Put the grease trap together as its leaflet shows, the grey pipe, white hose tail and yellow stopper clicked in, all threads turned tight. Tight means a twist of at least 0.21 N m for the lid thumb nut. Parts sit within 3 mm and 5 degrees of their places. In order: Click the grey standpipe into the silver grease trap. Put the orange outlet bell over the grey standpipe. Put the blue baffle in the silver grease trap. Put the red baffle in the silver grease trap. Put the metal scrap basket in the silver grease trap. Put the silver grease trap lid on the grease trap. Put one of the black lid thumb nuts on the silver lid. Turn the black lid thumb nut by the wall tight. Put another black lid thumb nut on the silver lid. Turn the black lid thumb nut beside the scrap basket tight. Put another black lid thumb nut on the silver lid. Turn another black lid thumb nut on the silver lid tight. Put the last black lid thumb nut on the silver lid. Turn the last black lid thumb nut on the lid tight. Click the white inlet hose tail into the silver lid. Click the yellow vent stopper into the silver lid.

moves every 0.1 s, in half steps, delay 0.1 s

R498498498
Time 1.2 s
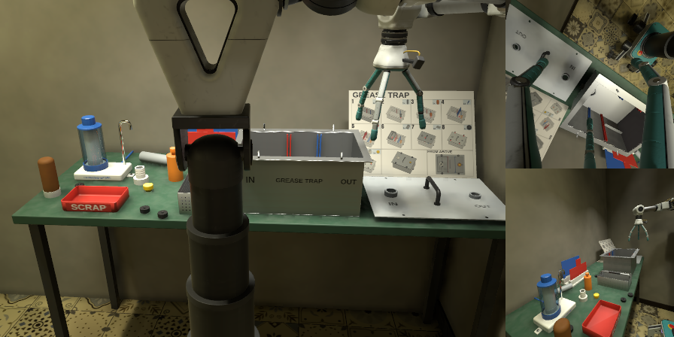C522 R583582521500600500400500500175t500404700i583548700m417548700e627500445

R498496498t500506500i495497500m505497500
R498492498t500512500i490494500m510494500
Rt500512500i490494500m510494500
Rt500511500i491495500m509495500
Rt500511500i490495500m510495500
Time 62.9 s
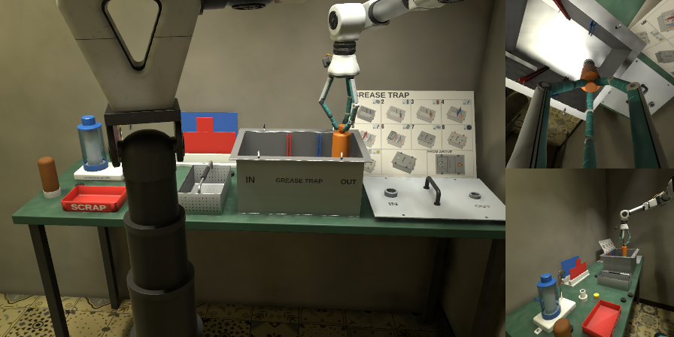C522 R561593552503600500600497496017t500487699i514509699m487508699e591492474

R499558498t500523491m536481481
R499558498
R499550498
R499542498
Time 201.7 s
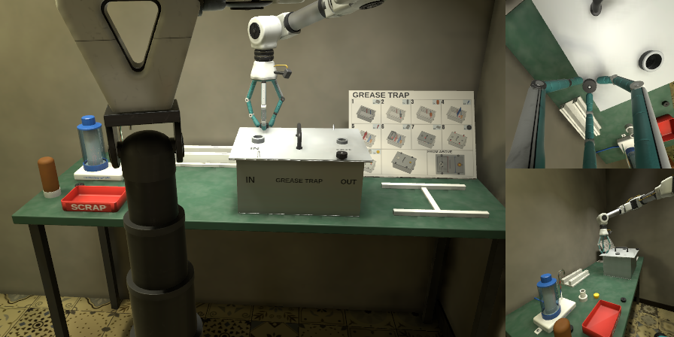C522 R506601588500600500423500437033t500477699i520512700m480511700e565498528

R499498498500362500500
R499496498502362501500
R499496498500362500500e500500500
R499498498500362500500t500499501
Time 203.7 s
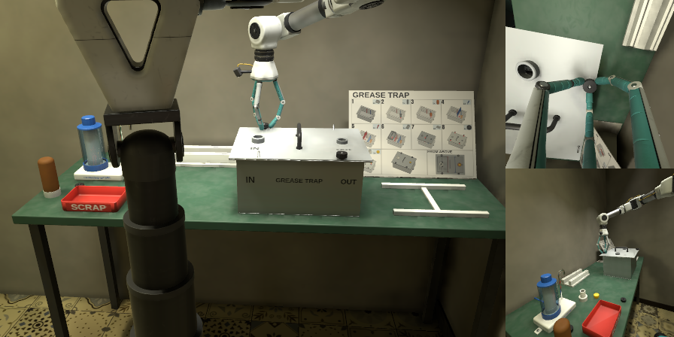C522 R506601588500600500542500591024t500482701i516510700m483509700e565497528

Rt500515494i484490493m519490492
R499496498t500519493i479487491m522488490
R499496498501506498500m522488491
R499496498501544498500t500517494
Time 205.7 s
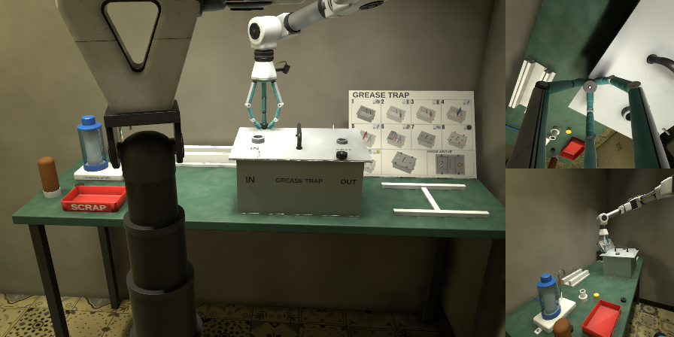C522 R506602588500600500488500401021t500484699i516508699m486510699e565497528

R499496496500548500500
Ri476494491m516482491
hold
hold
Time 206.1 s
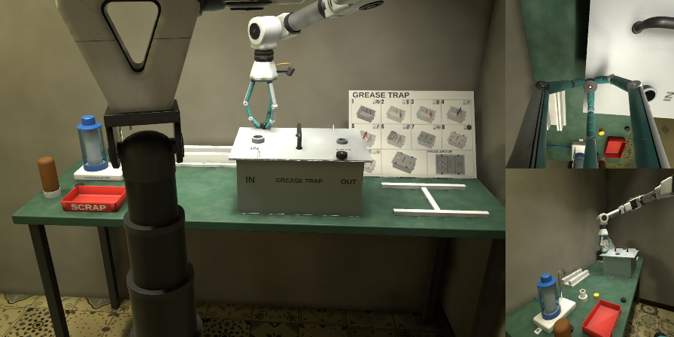C522 R506602588500600500451500413021t500484699i517506699m487510699e565498528

Rt500513496i481495494m512487494
Rt500504499i494499499m504495499
Rt500499500i501500500m499500500
Rt500499500i501501500m499500500
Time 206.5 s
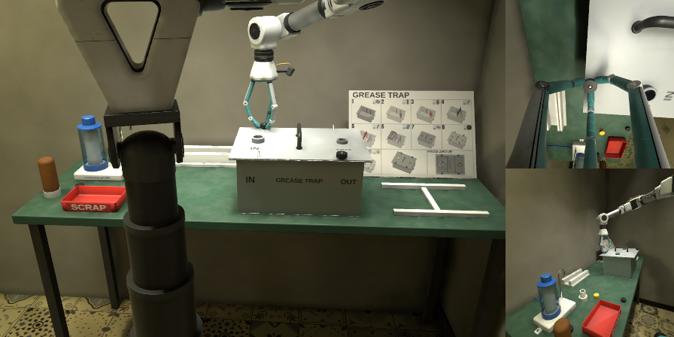C522 R506602588500600500450500413022t500483699i518507699m487511699e565498528

Rt500499500i501501500m498501500
Rt500508498i489498497m508492497
Rt500522492i472487489m526482488
Rt500529488i464482483m534478482
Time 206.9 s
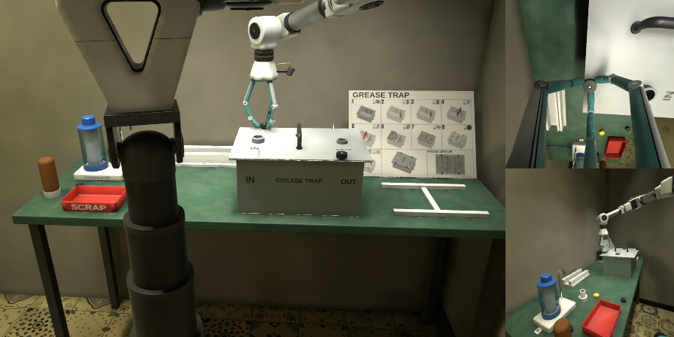C522 R506601588500600500450500413024t500481700i518507699m486511699e565498528

Rt500532486i461479480m539475479
Rt500536484i456477475m543472474
Rt500539482i451474471m547469470
Rt500543479i446472466m551466465
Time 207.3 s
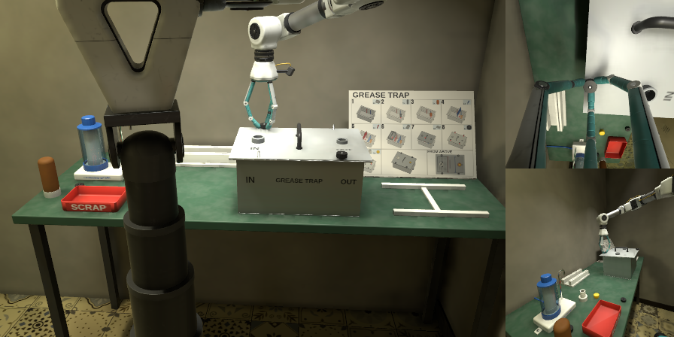C522 R506602588500600500450500413020t500484698i516506699m488511699e565498528

hold
Rm550466465
R499494496501506498500t500542479
R499494496501510498500
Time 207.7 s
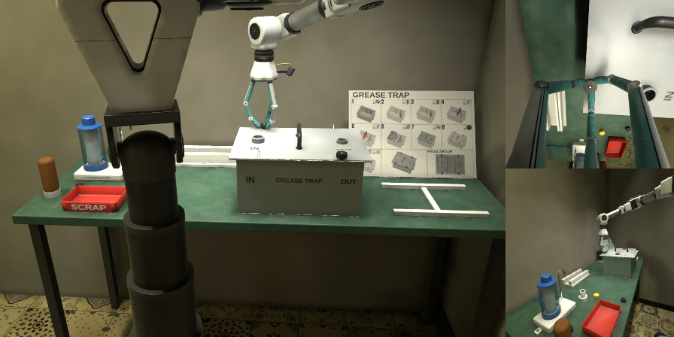C522 R506602588500600500450500413020t500484698i516506699m488511699e565498528

R499496496500514500500
R499494496500514500500
R500494494500514500500
R500494494500514500500i445474466m548464466
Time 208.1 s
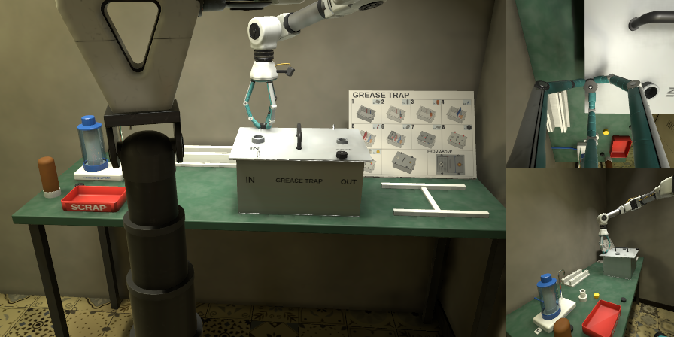C522 R506602588500600500445500417020t500485698i517505699m489512698e565498528

R500494494500514500500
R500494494500516500500i443476465m546462466
R500494494501516498500
R500494494501516498500
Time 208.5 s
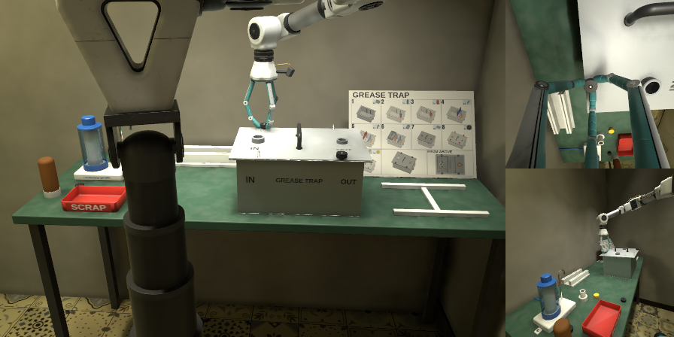C522 R506602588500600500438500422020t500484698i518504698m491513698e565498528

R497494495502514501500i444478466m546460465
R497494495500514500500
R497494495500514500500i444480466m545458465
R497494495500514500500
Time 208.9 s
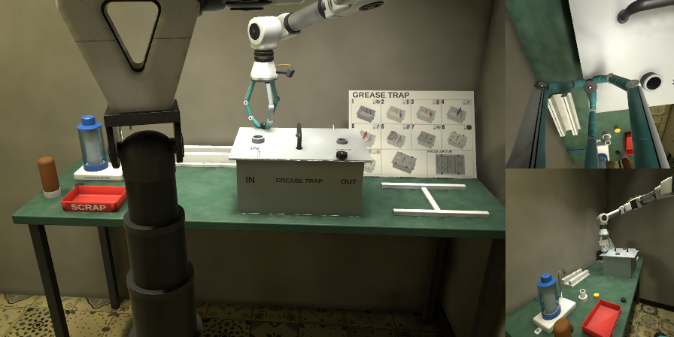C522 R506602588500600500431500427020t500484698i517502698m491514698e565498528

R497494495500514500500i443482466m544457465
R497494495500514500500m543456465
R497494495500516500500i442484467m542455465
R497494495500516500500e500494500
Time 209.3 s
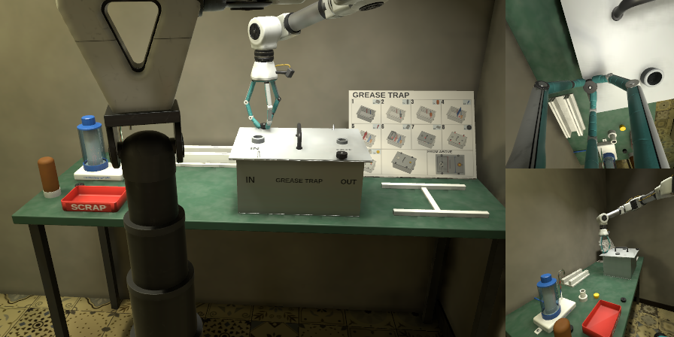C522 R507602588500600500426500433020t500484698i517501698m491514698e565498528

R497494495500516500500i442485467m542453465
R497494497500514500500
R497494497500516500500i442487467m541451464
R497494497500516500500
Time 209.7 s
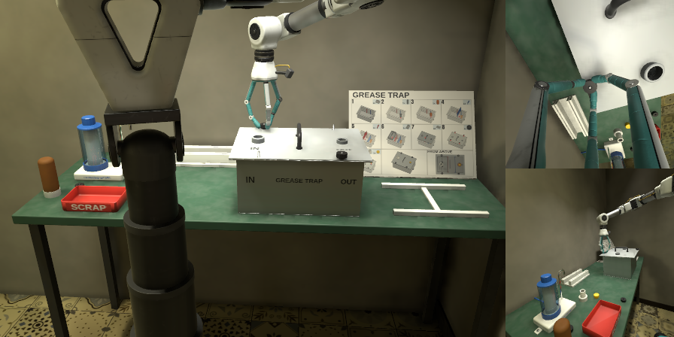C522 R507602588500600500420500440020t500485698i516501698m491515698e565497528

R497494497500516500500t501542480i442489468m540450464
R497494497500516500500
R497494497500516500500t501542480i441490468m539448464
R497494497500514500500
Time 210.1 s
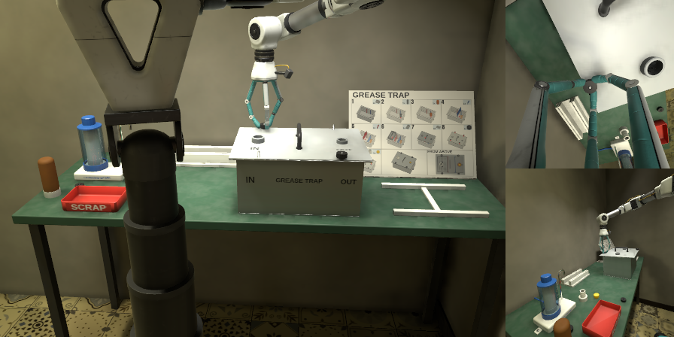C522 R507602588500600500415500447020t500485698i516501698m491515698e565497528

R497494497500510500500t501541480i441491468m538447464
hold
Rt501541480i441492468m538446463
Rt501541480i441493468
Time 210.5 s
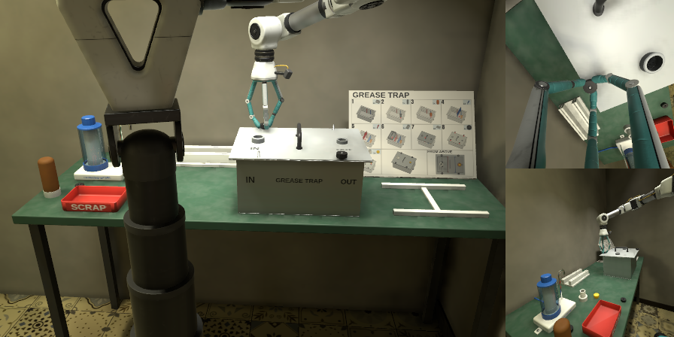C522 R507602588500600500412500452020t500485698i516501698m491515698e565497528

Rt501541480i440494468
Rt501532486i452490476m534457473
Rt500511496i484497495m512487494
R497494497502504499500t500499500i501500500m500501500
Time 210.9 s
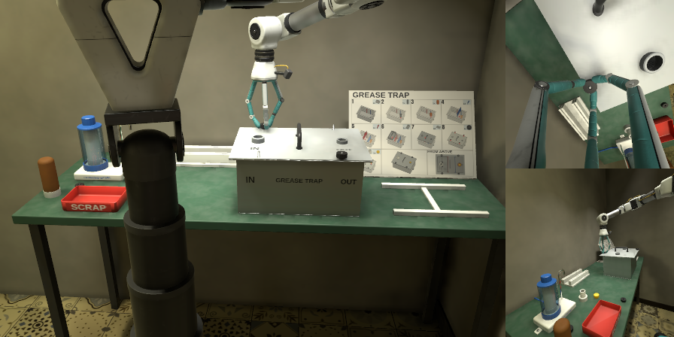C522 R507602588500600500412500452020t500484698i516501698m491514698e564497528

Ri501501500m499501500
Rt500499500i500502500m498501500
Rt500499500i500502500m498500500
Rt500498500i501503500m497501500
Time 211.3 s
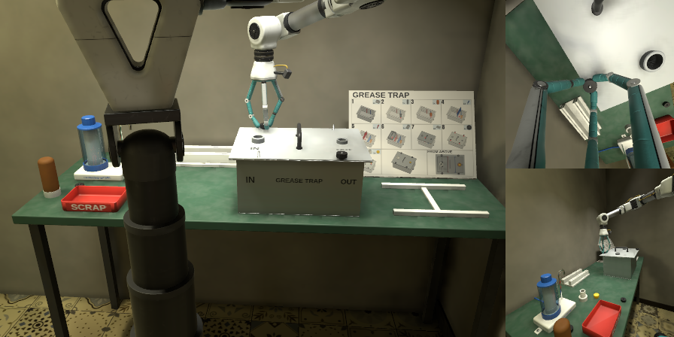C522 R506601588500600501411500453026t500481698i520502699m489517699e565497528

Rt500498501i497507501m495493501
Rt500511497i480497495m512483495
Rt500522493i469488488m526478488
Rt500530487i460479479m538475479
